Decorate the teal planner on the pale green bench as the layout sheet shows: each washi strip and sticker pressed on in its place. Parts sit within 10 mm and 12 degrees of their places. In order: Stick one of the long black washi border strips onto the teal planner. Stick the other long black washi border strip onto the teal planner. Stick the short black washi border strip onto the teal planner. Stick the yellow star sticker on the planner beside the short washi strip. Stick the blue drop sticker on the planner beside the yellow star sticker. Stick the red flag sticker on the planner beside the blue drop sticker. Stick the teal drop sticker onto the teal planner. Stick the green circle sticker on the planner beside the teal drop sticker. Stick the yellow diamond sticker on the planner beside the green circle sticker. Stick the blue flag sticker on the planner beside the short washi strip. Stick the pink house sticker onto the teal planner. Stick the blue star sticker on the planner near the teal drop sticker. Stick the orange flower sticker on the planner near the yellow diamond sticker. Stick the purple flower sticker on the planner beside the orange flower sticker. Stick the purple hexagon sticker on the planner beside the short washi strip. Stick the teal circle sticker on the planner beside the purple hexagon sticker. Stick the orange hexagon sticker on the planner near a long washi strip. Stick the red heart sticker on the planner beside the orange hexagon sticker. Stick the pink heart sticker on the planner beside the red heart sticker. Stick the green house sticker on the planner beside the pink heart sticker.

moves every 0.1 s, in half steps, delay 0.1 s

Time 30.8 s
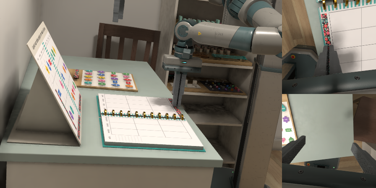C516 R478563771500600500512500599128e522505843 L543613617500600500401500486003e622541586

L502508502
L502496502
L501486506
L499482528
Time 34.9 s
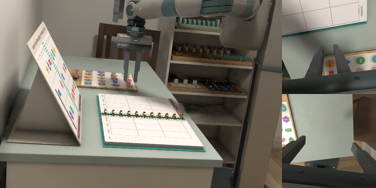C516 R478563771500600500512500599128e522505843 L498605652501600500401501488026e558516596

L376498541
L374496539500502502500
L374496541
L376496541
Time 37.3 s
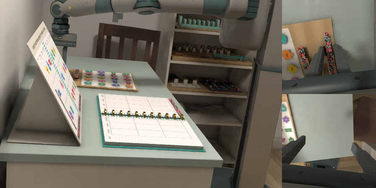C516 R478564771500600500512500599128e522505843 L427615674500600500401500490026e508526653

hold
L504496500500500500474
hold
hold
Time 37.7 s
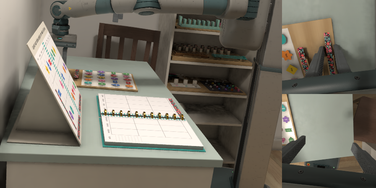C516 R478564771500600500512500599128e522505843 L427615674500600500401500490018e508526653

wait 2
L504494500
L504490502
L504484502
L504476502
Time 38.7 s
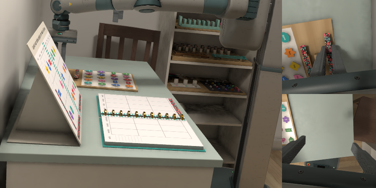C516 R478564771500600500512500599128e522505843 L427609673500600500401500489014e508523651

L510370497e506430499
L524372487
L550400466
L575432443
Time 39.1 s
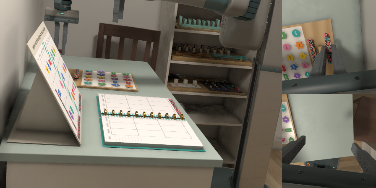C516 R478564771500600500512500599128e522505843 L428588673500600500401500490014e510511648

L598466425
L607484418e578484387
L609494416
L609498416
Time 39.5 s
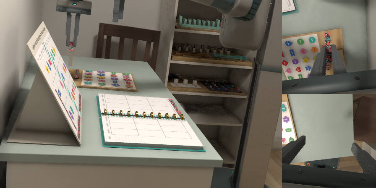C516 R478564771500600500512500599128e522505843 L442580661499600500401499490014e522505629

L611500419
L611500417500498498500e591510410
L611500417
L609498416
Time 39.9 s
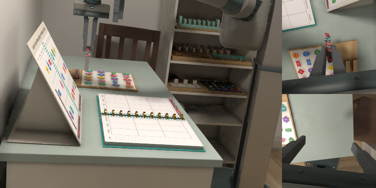C516 R478564771500600500512500599128e522505843 L460580647499600500401499489014e539505611

L609498416
L609498418
L607498418
L609498418498498498500
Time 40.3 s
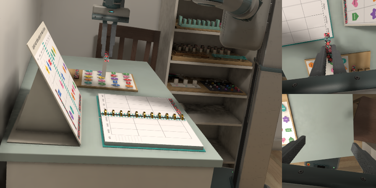C516 R478564771500600500512500599128e522505843 L479580632499600500401499489014e557510597

L609498416
L609498416
L607498416
L607498418
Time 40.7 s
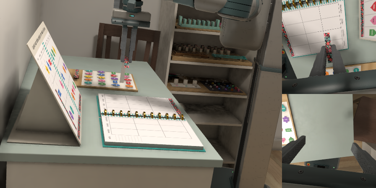C516 R478564771500600500512500599128e522505843 L497580618499600500401499488014e578518588

L607498418e607556483
L609498418e604562488
L609498418500498498500e601566494
L607498418e597554500
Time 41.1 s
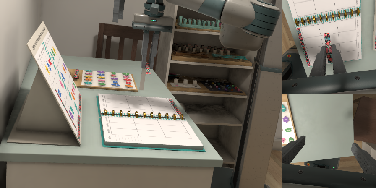C516 R478564771500600500512500599128e522506843 L515580603499600500401499488014e597528584

L607500418e602532502
L607498418e604508505
L607500416e604488509
L601502417498498500500e600470510
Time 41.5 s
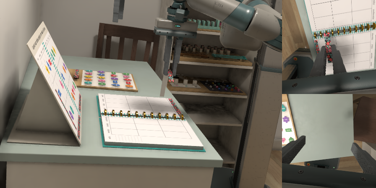C516 R478564771500600500512500599128e522506843 L533580589500600501401500487014e616535585

L579512427e579462510
L556520440e551478508
L528514465e526492505
Le508494501
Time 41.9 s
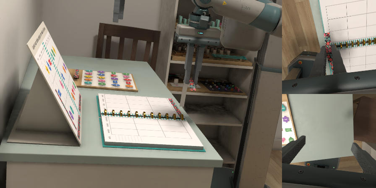C516 R478564771500600500512500599128e522506843 L548582575500600500401500486014e631531586

L504502497
hold
hold
L505512493
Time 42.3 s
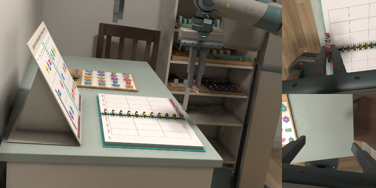C516 R478564771500600500512500599128e522506843 L549583573500600500401500486014e632530587

L506530481
L509548463
L508558449e496506500
L510560437e492510499
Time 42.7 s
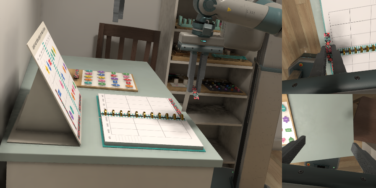C516 R478564771500600500512500599128e522506843 L550588570500600500401500486014e633530587

L512558431e490512499
L513556429
L512556431
L510560435
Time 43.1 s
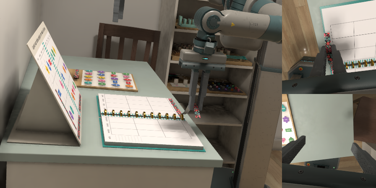C516 R478564771500600500512500599128e522506843 L551598559500600501401500486014e632532587

L509564441
L508560455
L508550471
L506532487
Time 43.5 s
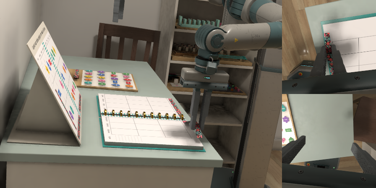C516 R478564771500600500512500599128e522506843 L553610548500600501401500486014e628532586

L502518496
hold
hold
hold
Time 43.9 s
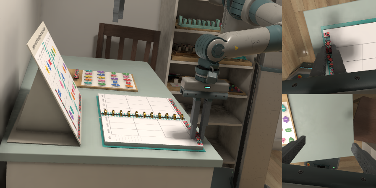C516 R478564771500600500512500599128e522506843 L553615546500600500401500486014e627532586

hold
hold
hold
hold
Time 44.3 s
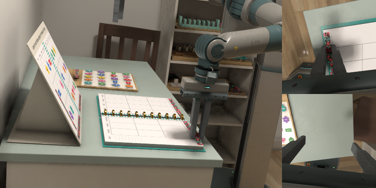C516 R478564771500600500512500599128e522506843 L553615546500600500401500486014e627532586

L500498502
hold
hold
L500496502500500500510
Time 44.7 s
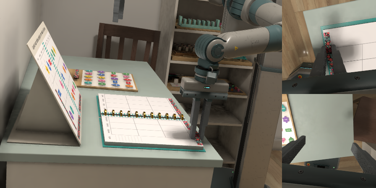C516 R478564771500600500512500599128e522506843 L553615546500600500401500487014e627532586

L500496500500498500508
hold
hold
L504492502
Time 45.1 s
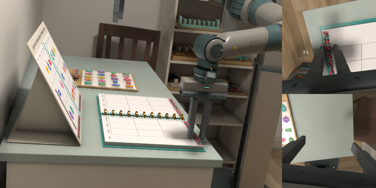C516 R478564771500600500512500599128e522506843 L552615546500600500401500486024e627532586

L504482502e504506502
L502476500
L502478496
L503486494500502500484
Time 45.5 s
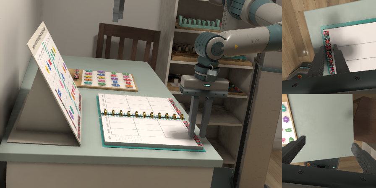C516 R478563771500600500512500599128e522505843 L553613546500600500401500486022e627532586

L503494492
L503502494
L502508496
L502516500
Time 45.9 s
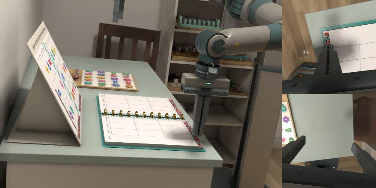C516 R478564771500600500512500599128e522505843 L553611544500600500401500487003e627532586

L502522502
L502520502
L502512500
L504500500
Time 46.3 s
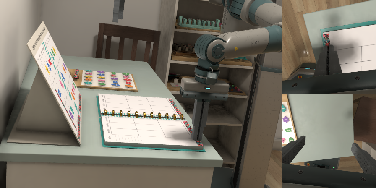C516 R478564771500600500512500599128e521505843 L553615544500600500401500487003e626532586

L504490500
L506484485
L509480461
L510492455
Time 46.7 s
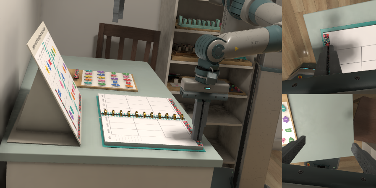C516 R478564771500600500512500599128e521505843 L553614544500600500401500487003e626532586

L506510466
L502520486
hold
L504500502
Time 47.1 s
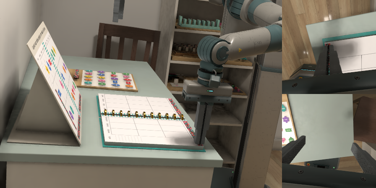C516 R478564771500600500512500599128e522505843 L554615537500600500401500487003e623532585

L504490502e500508500
L500482516
L497478542
L494482566
